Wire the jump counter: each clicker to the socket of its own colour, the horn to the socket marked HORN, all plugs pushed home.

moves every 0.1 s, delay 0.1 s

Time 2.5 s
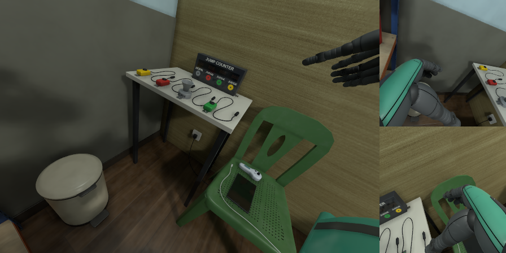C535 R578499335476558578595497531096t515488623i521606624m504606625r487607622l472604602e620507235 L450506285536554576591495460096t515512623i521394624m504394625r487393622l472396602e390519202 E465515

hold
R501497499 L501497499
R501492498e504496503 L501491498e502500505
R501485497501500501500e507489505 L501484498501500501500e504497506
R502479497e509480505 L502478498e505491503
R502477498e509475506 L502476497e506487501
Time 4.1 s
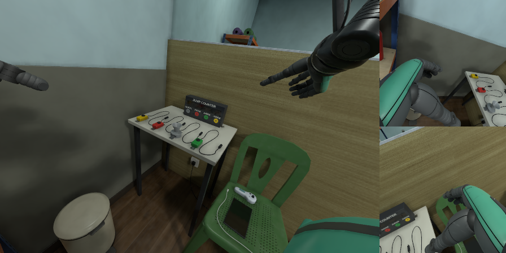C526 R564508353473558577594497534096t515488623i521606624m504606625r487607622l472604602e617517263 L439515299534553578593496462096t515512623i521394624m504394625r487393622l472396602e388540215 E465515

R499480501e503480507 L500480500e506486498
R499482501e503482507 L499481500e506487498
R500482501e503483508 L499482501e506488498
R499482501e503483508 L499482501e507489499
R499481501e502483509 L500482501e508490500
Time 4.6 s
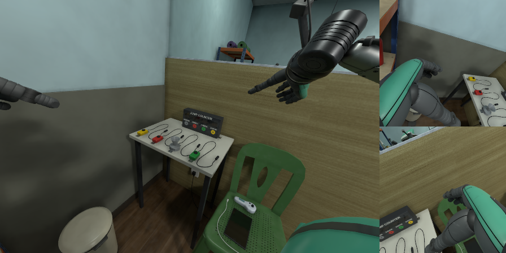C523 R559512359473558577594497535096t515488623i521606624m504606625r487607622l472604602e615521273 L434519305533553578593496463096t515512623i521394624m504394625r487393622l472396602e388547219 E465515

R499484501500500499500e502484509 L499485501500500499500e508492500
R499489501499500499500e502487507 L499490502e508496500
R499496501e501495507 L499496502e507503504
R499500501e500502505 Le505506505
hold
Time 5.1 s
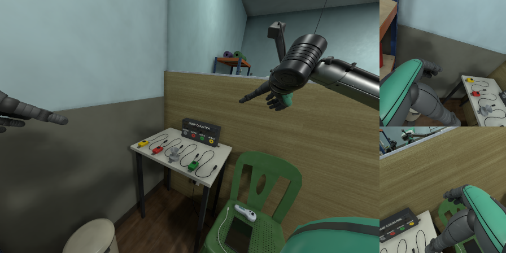C521 R555517364473559576593497535096t515488623i521606624m504606625r487607622l472604602e612524282 L430524310533554578593495463096t515512623i521394624m504394625r487393622l472396602e389554223 E465515

L500498500500500500500
hold
hold
E508501
R500499500 E529505
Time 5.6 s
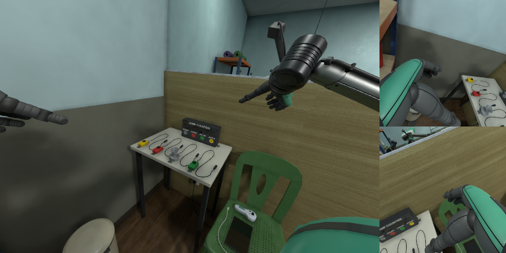C521 R556516364473558577593497535096t515488623i521606624m504606625r487607622l472604602e613525282 L430524310533554578593495463096t515512623i521394624m504394625r487393622l472396602e389555224 E465515

E559509
E592514
E620519
E641522
E653524
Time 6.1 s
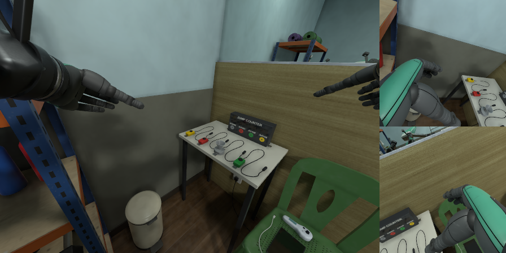C526 R604514331506558581600497496096t515488623i521606624m504606625r487607622l472604602e624523233 L468522330561554558571495429096t515512623i521394624m504394625r487393622l472396602e396553268 E489519

E654524
E644523
E625520
E596516
E562510
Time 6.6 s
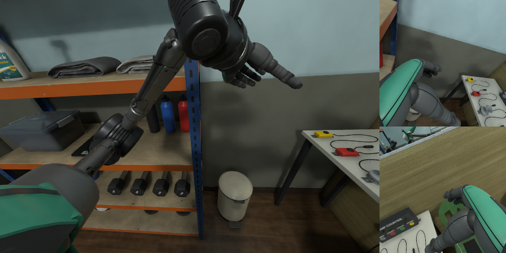C532 R646512230560558555569497428096t515488623i521606624m504606625r487607622l472604602e593521146 L547520324584554499502495400096t515512623i521394624m504394625r487393622l472396602e452551328 E533526

hold
hold
hold
hold
hold
hold
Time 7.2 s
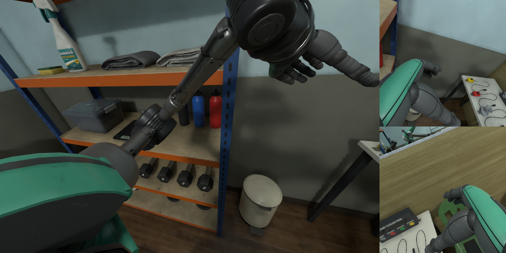C533 R644512207568558545557497418096t515488623i521606624m504606625r487607622l472604602e578521132 L561519315583554486487495401096t515512623i521394624m504394625r487393622l472396602e468551335 E542527

hold
B500498494
B499494481
B497490465
B496486450
B495482439
B495480434
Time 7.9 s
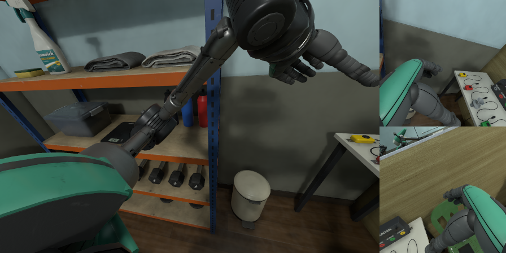C533 R644512207568559544557496418096t515488623i521606624m504606625r487607622l472604602e579520132 L561519315583553486486495401096t515512623i521394624m504394625r487393622l472396602e468551334 E542527

B495480433
B495482436
B496484445
B497488457
B498492473
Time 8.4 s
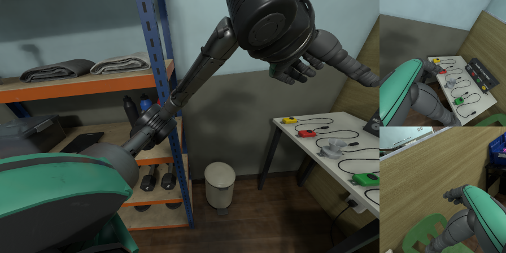C533 R644512207568558545557497418096t515488623i521606624m504606625r487607622l472604602e578521132 L561519315583554486487495401096t515512623i521394624m504394625r487393622l472396602e468551335 E542527

B500497488
B502501493
B505505487
B509508477
B514510467
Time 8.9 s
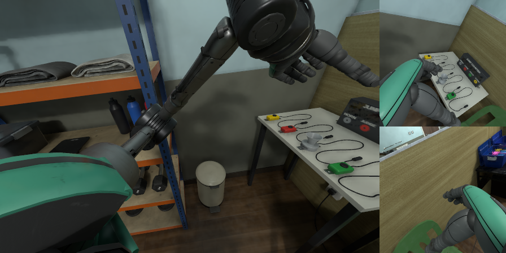C533 R644512207568558545557497418096t515488623i521606624m504606625r487607622l472604602e579521132 L561519315583554486487495401096t515512623i521394624m504394625r487393622l472396602e468551335 E542527

B517512458
B520514450
B523517443
B525519436
B527520430
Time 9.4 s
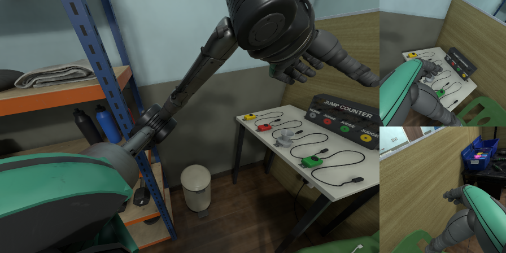C533 R644512207568558545557497418096t515488623i521606624m504606625r487607622l472604602e578521132 L561519315583554486487495401096t515512623i521394624m504394625r487393622l472396602e468551335 E542527

B530521425
B532522422
B533523420
B533523418
B533523418
